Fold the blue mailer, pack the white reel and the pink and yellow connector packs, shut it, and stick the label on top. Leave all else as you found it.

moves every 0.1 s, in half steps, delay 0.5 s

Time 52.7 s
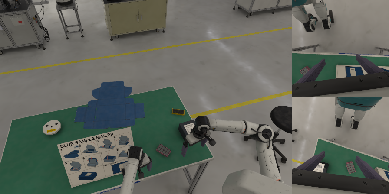C546 R568754383500600500412500453128e642699379 L488767350500600500412500452128e480713276

hold
R500494500 L500494500
R500480500e500482500 L500480500e500482500
R500464500e500464500 L500464500e500464500
R500454500e500456500 L500454500e500456500
R500452500e499456497 L500452500e502456501
R500454500e499458497 L500454500e502458501
R500462500e500462500 L500464500e500462500
R500478500e501466504 L500478500e496468499
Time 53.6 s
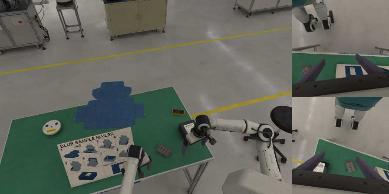C546 R568751383500600500412500453128e642698379 L488764350500600500412500452128e480711276

R500494500
L500500500
hold
hold
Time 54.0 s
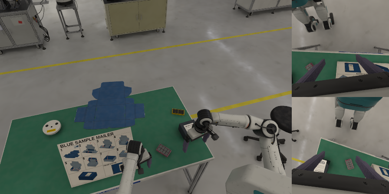C546 R568740383500600500412500453128e642688379 L488754350500600500412500452128e480702276

hold
B500500499
B500500495
B500500489
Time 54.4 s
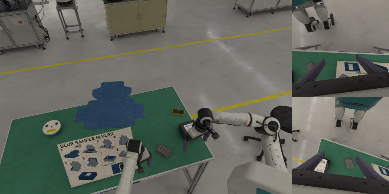C546 R568739383500600500412500453128e642684379 L488752350500600500412500452128e480698276

B500500483
B500500477
B500500471
R502500501 L501500503 B500500465
B500500460
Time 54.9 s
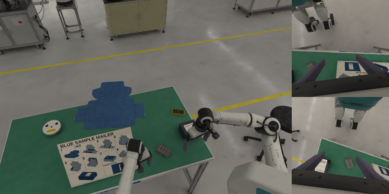C546 R569739383500600500412500453128e643684379 L488752350500600500412500453128e480698277

B500500455
B500500449
B500500444
B500500440
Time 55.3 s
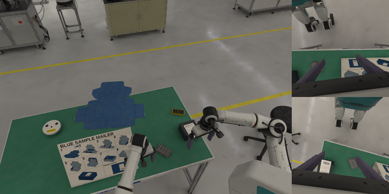C546 R576739386500600500409500459128e650684376 L493752358500600500409500459128e480698285

B500500437
B500500433
L502500501 B500500429
B500500425
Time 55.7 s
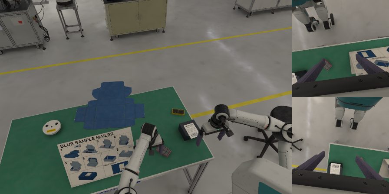C546 R591739389500600500404500472128e663684370 L505752373500600500404500472128e482698303

R503500499 B500500423
B500500421
B500500419
B500500417
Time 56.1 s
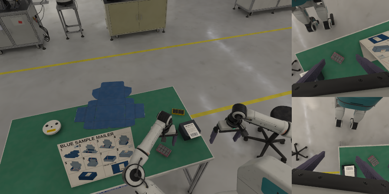C546 R612739390500600500400500491128e679684357 L525752391500600500400500491128e489698327

B500500416
B500500416
B500500416
B500500416
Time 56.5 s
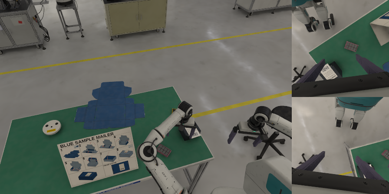C546 R638739386500600500401500515128e695684338 L554752407500600500401500515128e503697353

B500500417
B500500418
B500500420
B500500422
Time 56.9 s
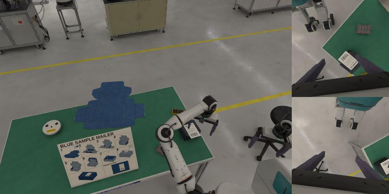C546 R664739374500600500408500540128e707684314 L588752417500600500408500539128e525697377

B500500425
B500500427
B500500431
B500500434
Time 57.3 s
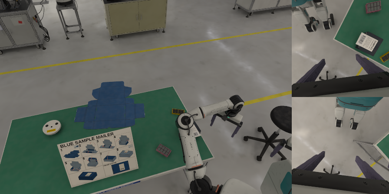C546 R686739356500600500421500562128e712684287 L623752417500600500421500561128e553697395

B500500438
B500500443
R499500502 B500500448
B500500452
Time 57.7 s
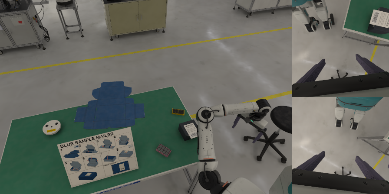C546 R702739336500600500438500578128e711684262 L655752409500600500437500578128e581697404

L499500502 B500500457
B500500463
B500500468
L497500501 B500500474
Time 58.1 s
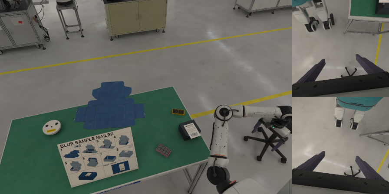C546 R711739317500600500454500589128e706684243 L678752398500600500454500589128e605697407

B500500480
R499498502 B500500486
B500500492
R499500502
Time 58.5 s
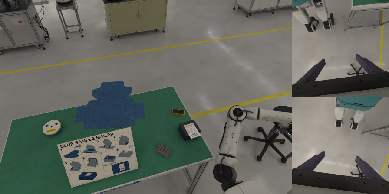C546 R715739303500600500466500594128e700684230 L694752387500600500466500594128e622698406

B504500504
B509500510
B515500515
B520500520
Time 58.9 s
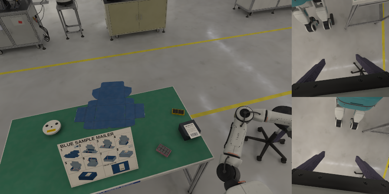C546 R716739296500600500472500596128e696684224 L700752382500600500472500596128e630698405

L499500502 B526501526
B530501531
R501500503 B535501536
B540501540
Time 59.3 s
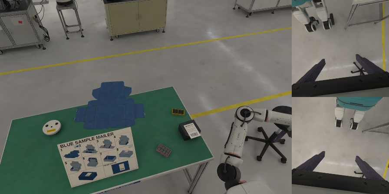C546 R717739297500600500471500596128e699684226 L701752383500600500471500596128e630698406

B544502545
R501502503 L499502502 B548502549
B552503553
B556503557
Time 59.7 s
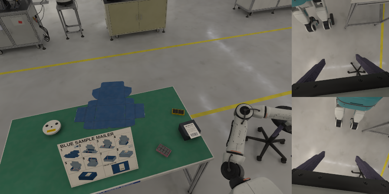C546 R726739309500600500464500593128e713684236 L703752393500600500464500593128e631698411

B559503561
B562504564
B565504566
B567504569
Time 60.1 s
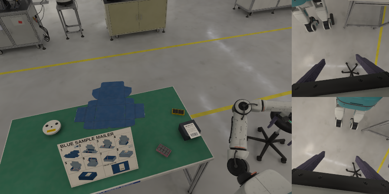C546 R739739332500600500452500588128e736684258 L704752412500600500452500587128e631698419

R499500502 B569505571
B571505573
B572505574
B572505575
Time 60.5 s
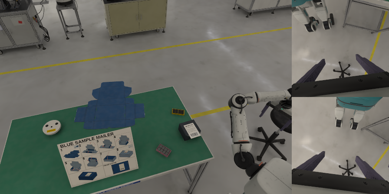C546 R751739364500600500436500577128e762684291 L702752437500600500436500577128e629698431

L498500499 B573505575
B573505575
B573505575
B572505574
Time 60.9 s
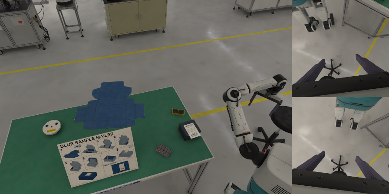C546 R758739405500600500421500562128e784684336 L694752465500600500421500561128e624698443

B571505573
B570504571
B568504569
B565504567
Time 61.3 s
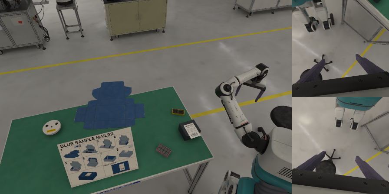C546 R755739449500600500409500542128e796684387 L679752493500600500409500542128e615698455

B562504565
B560503562
B557503558
B553503554
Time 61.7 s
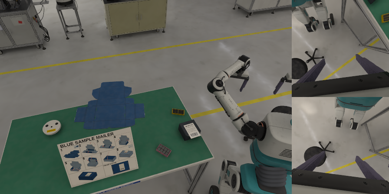C546 R742739490500600500402500521128e796684439 L659752516500600500402500520128e605698465

L500500500 B549502550
B545502546
R503500499 B541502542
B536501537
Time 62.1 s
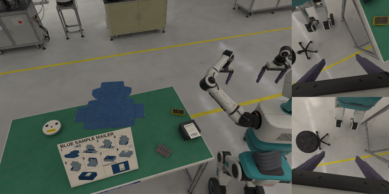C546 R724739523500600500400500501128e787684484 L637752532500600500400500500128e595698471

B531501532
L503498499 B526501527
B521500522
B516500517
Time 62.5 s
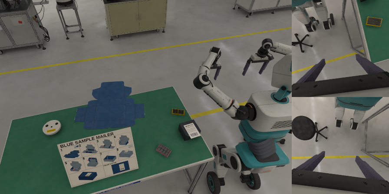C546 R705739546500600500401500485128e773684517 L618752541500600500401500485128e585698474

L502498501 B511500511
B505500505
R502500501
hold
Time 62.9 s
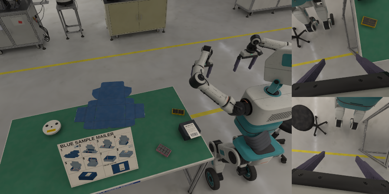C546 R691739559500600500403500475128e762684537 L605752545500600500403500475128e579698476

hold
hold
hold
B503500500
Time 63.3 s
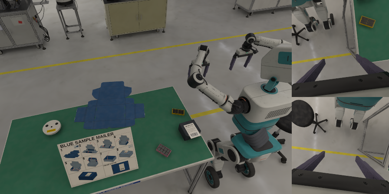C546 R686739563500600500404500471128e757684544 L600752547500600500404500471128e577698476

B508500500
B513500500
B518500500
B523500499
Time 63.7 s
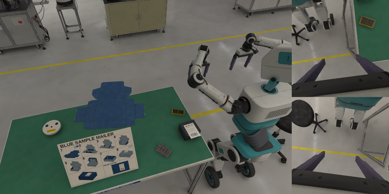C546 R686739563500600500404500472128e758684544 L600752547500600500404500471128e577698476

B528500499
B533500499
B537500499
B541500499
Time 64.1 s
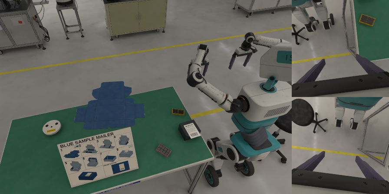C546 R685739567500600500404500472128e757684547 L599752551500600500404500471128e576698479

B546500499
B550500499
B553500499
B556500499
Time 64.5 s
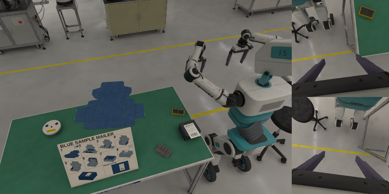C546 R682739580500600500404500472128e754684559 L596752563500600500404500472128e573698491

B560500499
B563500499
B565500499
B567500499
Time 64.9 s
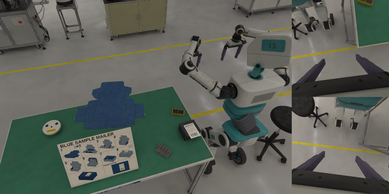C546 R676739600500600500404500472128e748684577 L590752584500600500404500472128e568698510

B569500498
B571500498
B572500498
B573500499
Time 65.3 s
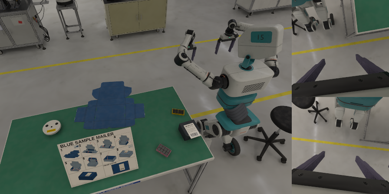C546 R669739626500600500404500472128e741684602 L583752610500600500404500472128e560698536

B574500499
B574499499
B573499498
B573500498
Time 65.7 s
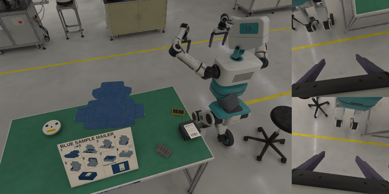C546 R661739655500600500404500473128e733684631 L575752640500600500404500473128e552698566

B572500498
B571500499
B569500499
B567500499
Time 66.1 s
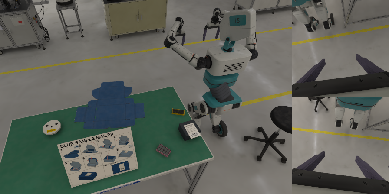C546 R653739687500600500404500473128e725684663 L567752672500600500404500473128e544698598

B565500498
B562500498
B559500499
B556500499
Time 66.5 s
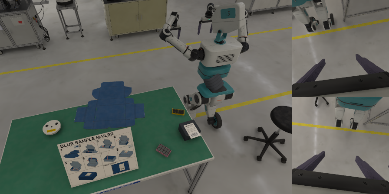C546 R645739717500600500404500474128e717684693 L559752703500600500404500474128e535698629

B553500499
B549500499
B545500499
B541500499
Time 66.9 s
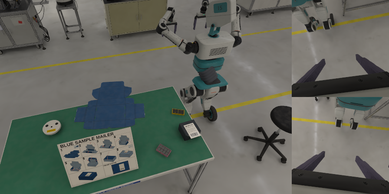C546 R638739745500600500403500474128e710684721 L552752731500600500403500474128e528698658

B536500499
B532500499
B527500500
B522500500
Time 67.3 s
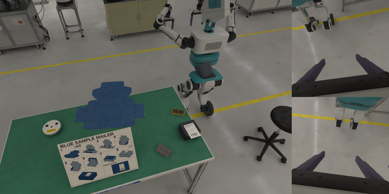C546 R633739767500600500403500475128e704684743 L546752753500600500403500474128e522698681

B517500500
B512500499
B507500500
B503500501
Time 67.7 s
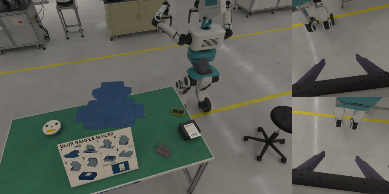C546 R629739782500600500403500475128e700684759 L543752768500600500403500475128e518698697

B503500503
B506500508
B511500513
B515500519
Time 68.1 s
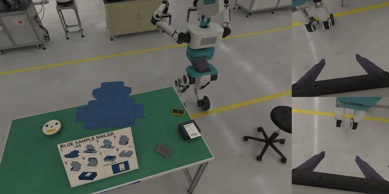C546 R627739788500600500403500475128e698684767 L541752775500600500403500475128e516698705

B519500524
L498500499 B523501529
B527501533
R497500501 B530501538
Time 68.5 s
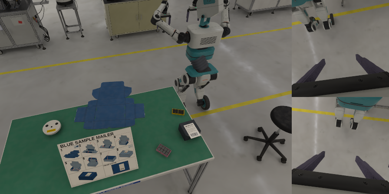C546 R625739790500600500404500473128e697684769 L539752775500600500404500473128e515698705

B534501543
R498500499 B537502547
B540502551
B543502555
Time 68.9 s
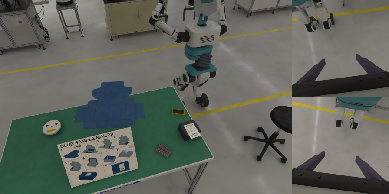C546 R614739797500600500406500466128e688684780 L529752775500600500406500466128e511698704

L501500498 B546502559
B549503563
B552503567
B555504570
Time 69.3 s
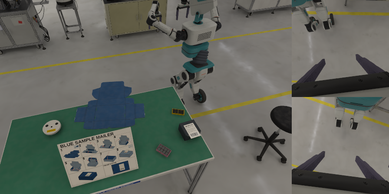C546 R593739807500600500412500453128e670684800 L512752774500600500412500453128e504698701

L498502499 B557504572
B559504574
B560504577
B562504579
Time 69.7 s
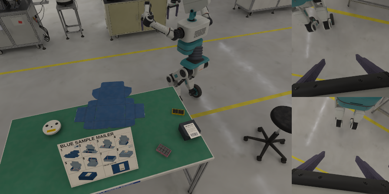C546 R563739816500600500422500438128e641684822 L490752768500600500422500438128e496698695

R499500497 B563505581
B565505583
B566505584
B566505584
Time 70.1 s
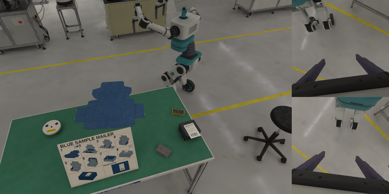C546 R525739819500600500438500422128e600684842 L465752756500600500438500422128e487698686

B566505585
B567505585
L501500498 B567506585
B566506585
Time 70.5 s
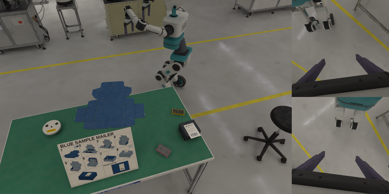C546 R484739812500600500459500409128e551684853 L441752736500600500459500409128e480698674

B565505584
B565505583
B564505582
B563504580
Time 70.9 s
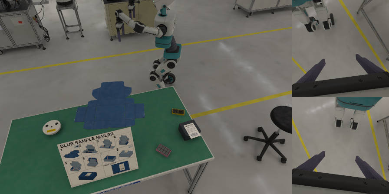C546 R444739794500600500484500401128e498684851 L422752709500600500484500401128e476698660

B561504578
B559504576
B557504573
B555504570
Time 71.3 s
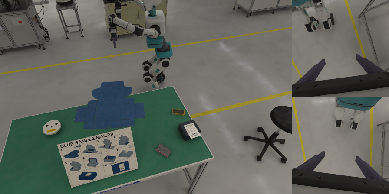C546 R410739767500600500510500400128e448684836 L410752679500600500510500401128e475698645

B553503567
B550503564
B547503561
L500498500 B544502557
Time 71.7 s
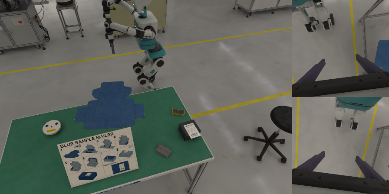C546 R386739735500600500533500406128e406684811 L407752650500600500533500406128e478698632

B542502553
R499500502 L499500502 B539502549
B535501544
L500500500 B531501540
